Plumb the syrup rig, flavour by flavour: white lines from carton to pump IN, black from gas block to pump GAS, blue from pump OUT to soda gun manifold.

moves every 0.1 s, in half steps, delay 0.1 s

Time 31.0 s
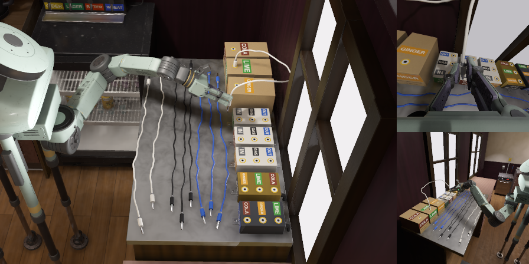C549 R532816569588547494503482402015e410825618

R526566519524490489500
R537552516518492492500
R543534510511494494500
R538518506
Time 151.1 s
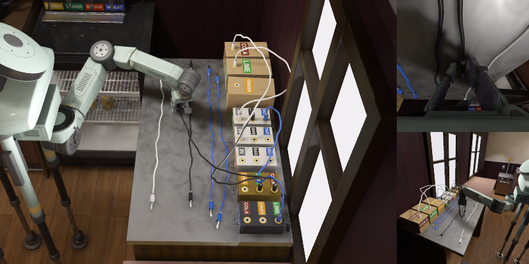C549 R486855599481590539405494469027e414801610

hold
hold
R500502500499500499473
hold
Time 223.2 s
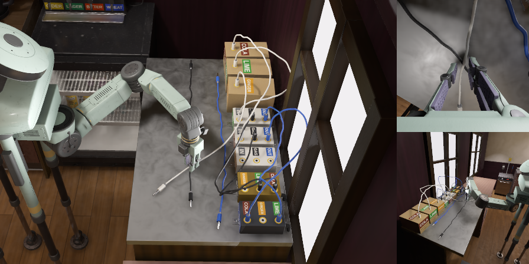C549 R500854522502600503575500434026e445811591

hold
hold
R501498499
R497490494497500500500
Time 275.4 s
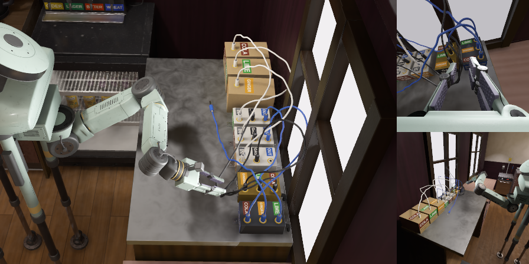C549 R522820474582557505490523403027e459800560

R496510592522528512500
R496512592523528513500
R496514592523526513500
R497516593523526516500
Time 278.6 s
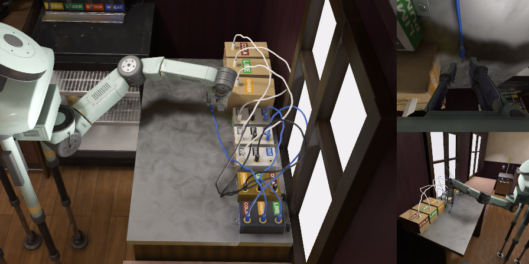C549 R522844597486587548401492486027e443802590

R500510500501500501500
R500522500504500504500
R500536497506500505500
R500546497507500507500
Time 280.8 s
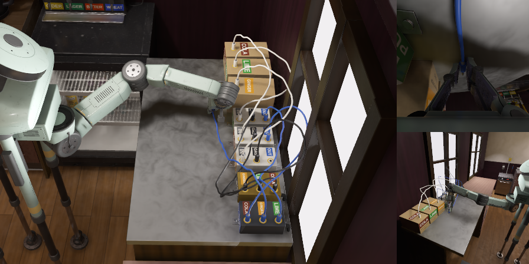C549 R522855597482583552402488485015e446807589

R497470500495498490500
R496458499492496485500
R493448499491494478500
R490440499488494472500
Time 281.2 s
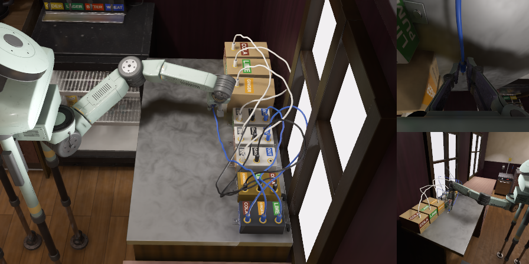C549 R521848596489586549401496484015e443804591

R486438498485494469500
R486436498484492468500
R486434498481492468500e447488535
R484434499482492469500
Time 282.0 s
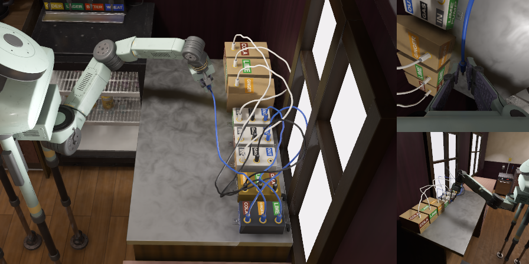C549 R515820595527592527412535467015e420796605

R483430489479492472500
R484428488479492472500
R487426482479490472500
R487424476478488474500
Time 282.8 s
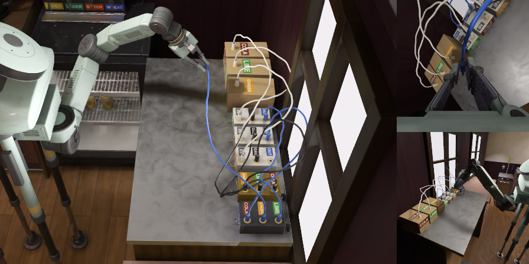C549 R508787586561579506438552441015e405793609

R499420449474488475500e525508496
R504424446475488477500e521496489
R508424436474486478500e519484482
R509424429474486478500e538488478
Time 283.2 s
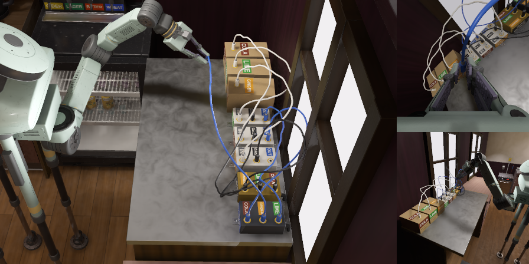C549 R508769574574567498454549426015e408793608

R515430426475486479500e546490475
R519436422474486481500e556490467
R522446416474486484500e554488463
R527454410476486485500e561490456
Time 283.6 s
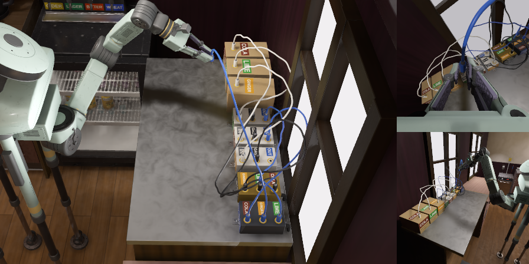C549 R512754557583556495469538413015e417790602

R533466410477484487500e572500450
R537480408477484487500e569500447
R541496410478484488500e565504446
R541508412481484491500e563510444
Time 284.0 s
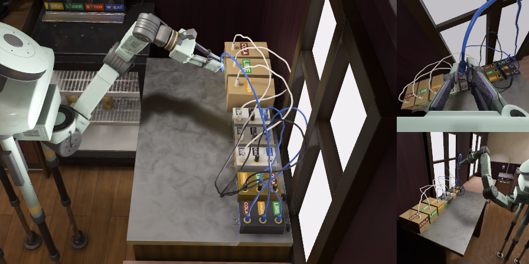C549 R519748537588547496483524405015e432788591

R546524417480482492500e554508446
R549536419480482495500e545508449
R549546422482482496500e556524443
R549556428483480498500e558530442
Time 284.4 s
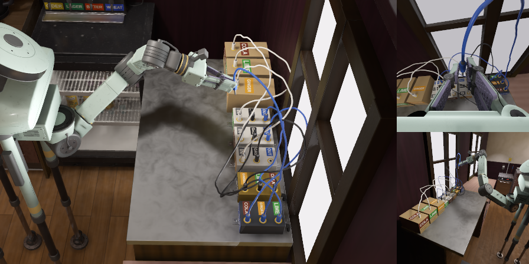C549 R529753519591542502497510401015e444789579

R552568433483478498500
R549574442486478498500
R545580452487478499500
R544586462487476502500
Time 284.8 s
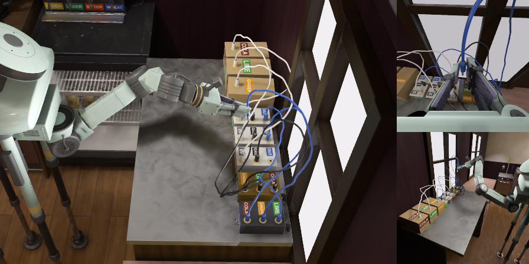C549 R540768505590542512514499401015e454795567

R543590472490476505500
R539590485492476506500
R534592496493476504500
R533594506495474506500
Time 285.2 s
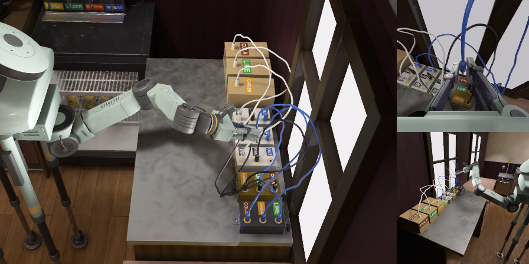C549 R549788500585546525532492406015e461801558

R532594516497474509500
R529590525499474507500
R531590532500472508500e509516481
R534586537503472508500e505502477
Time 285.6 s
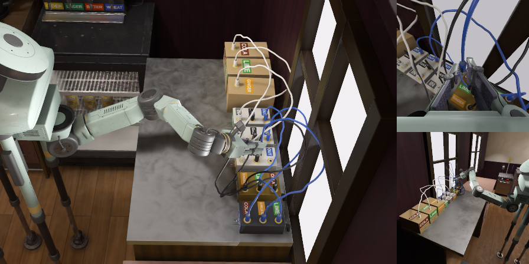C549 R556809504576551541551493414015e465808553

R537574540503476508500e508514477
R539568543503482508500
R541558541503488506500
R538542536501494501500
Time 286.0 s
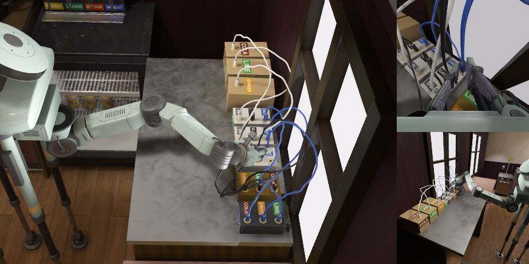C549 R565825514565554554565499424015e467812547

R529526527
R519514518500500500500
R509506508
R501502501
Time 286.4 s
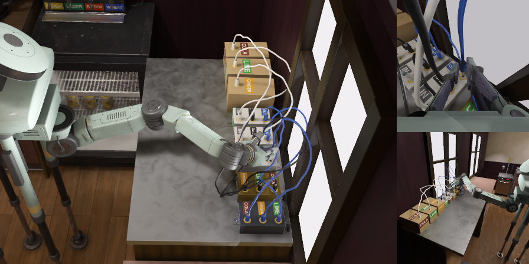C549 R570830519563554556566499425015e468815547

hold
hold
R501506499
R501512499
R501518499
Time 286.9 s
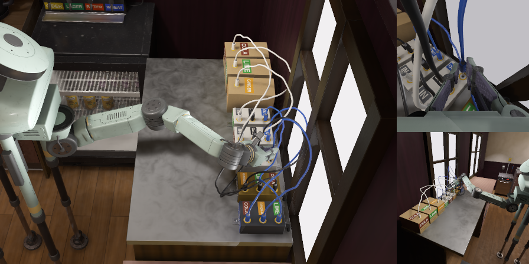C549 R570831519563554555566499425015e468816547

R500520500
R500524500e501500501
R500532500e499496504
R500536500497500503500e501502501
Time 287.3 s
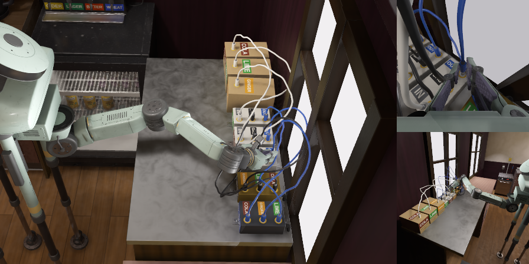C549 R571836519563554556566499425015e468817547

R501542501496500507500
R501546501496500507500
R503544503496500507500
R503538503
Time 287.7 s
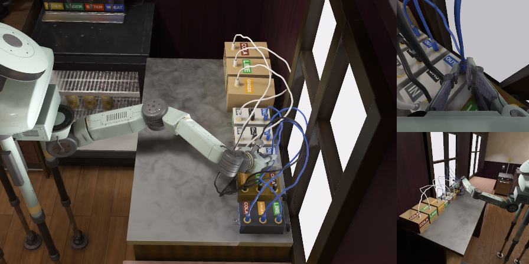C549 R570840519563554555567498425015e468818548

R504532501499500507500
R503524500502500507500
R501514501503500506500
R501512501
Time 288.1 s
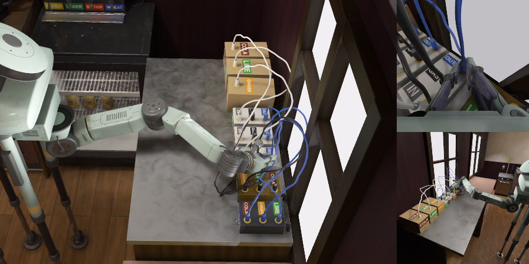C549 R570840518564554554566497425015e468818549

hold
hold
R501508501501500501510
R501506501500500500506
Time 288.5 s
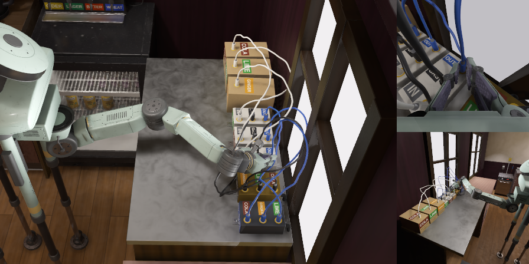C549 R570840518564555554566498425015e468818549

R501500501503498500500
R500494500504498501500
R500494500
R500496500
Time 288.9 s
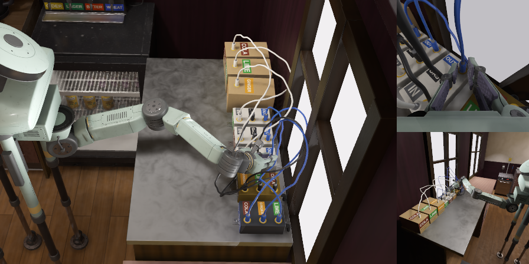C549 R570840518563554556567499425021e468817548

hold
R500500500501500501479
hold
hold
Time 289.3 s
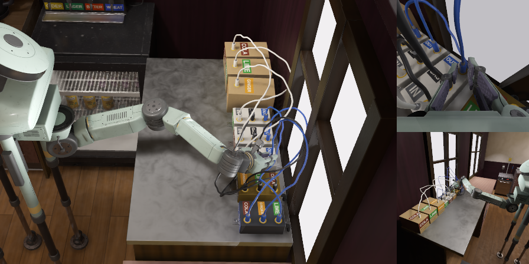C549 R571839519563554556567500425020e468817548

hold
hold
hold
hold
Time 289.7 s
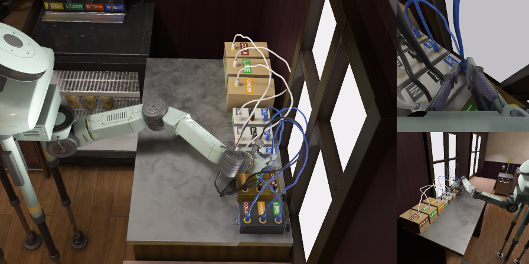C549 R570839519563554556567500425015e468817548

hold
R500512500499500501500
R501522501497500503500
R503534503495500506500
R503544503495500509500
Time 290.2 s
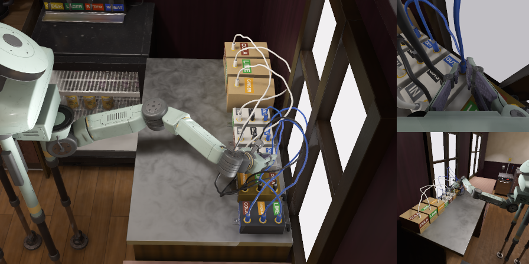C549 R570840519564554555567498425015e468817548

R503542503
R503536503499500507500
R501526501502500507500
R501518501502500507500
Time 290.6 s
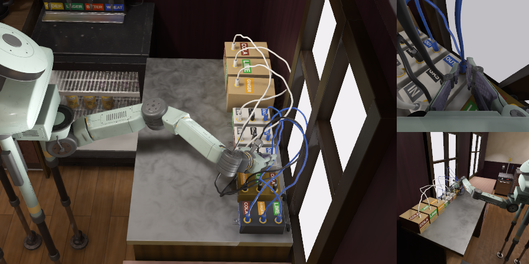C549 R570840519564554555566497425015e468818549

R501516501
R501516501502500504500
hold
hold
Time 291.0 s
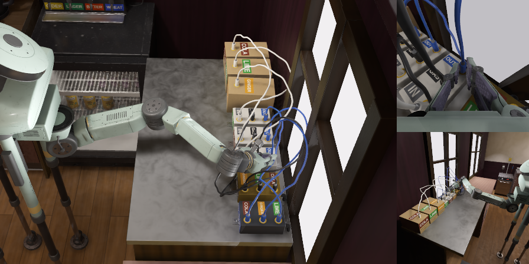C549 R570840519564554555566497425015e468817549

R501512501501500501510
R500508500501500501509
R496500496501500501500
R491492492
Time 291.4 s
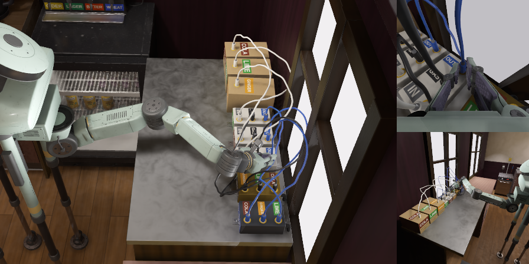C549 R570840519564553555566497425015e468817549

R480480481
R468466470
R458454463
R451448459
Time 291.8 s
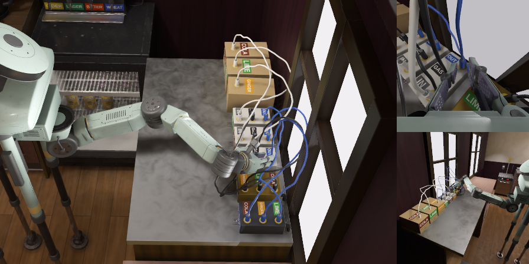C549 R565834514564553555566498425024e468815548

R444440458
R435438461500498500536
R426444468
R420452477
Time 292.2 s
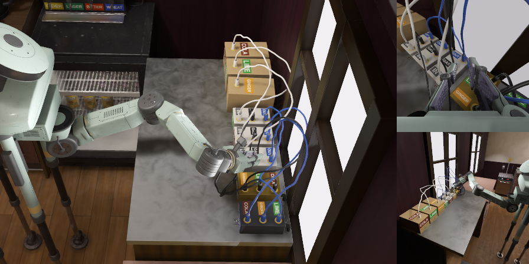C549 R552822505564553555566497425027e466807547

R412460483500500500500
R408468490499504501500e481464529
R409478497500508503500e472454542
R412484500501514501500e466456548
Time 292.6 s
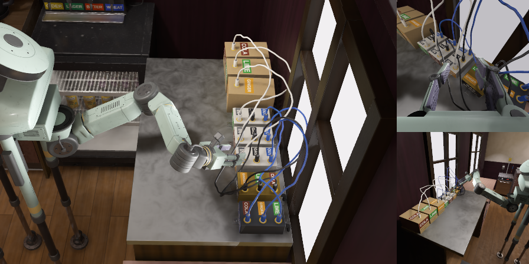C549 R533813502566553553564497423060e462800551

R421490502501520501500e469472553
R436492503499522501500
R458496504499516501500
R473500502500510503500
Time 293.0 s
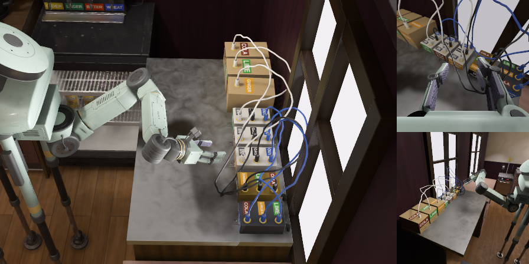C549 R517811502573553543552497414060e456794562

R489500500
hold
hold
hold
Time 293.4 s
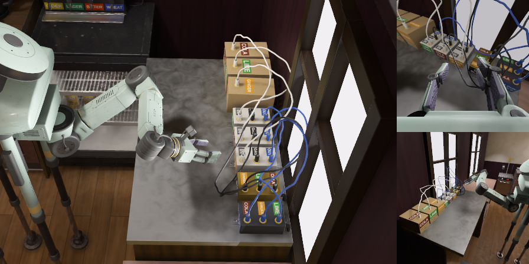C549 R515811502574554541549498413060e455794565

hold
hold
hold
hold
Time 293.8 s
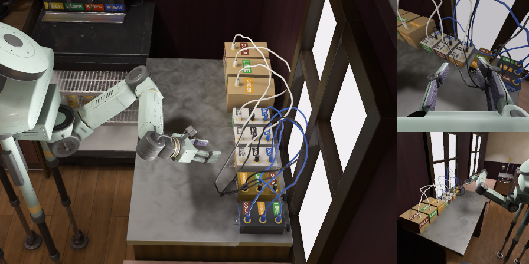C549 R515811502574554541550498413060e455794565

hold
hold
hold
hold
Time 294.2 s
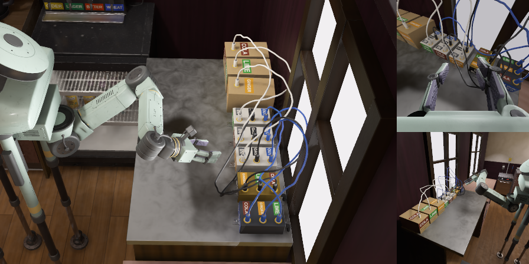C549 R515811502574554541550498413060e455794565

done
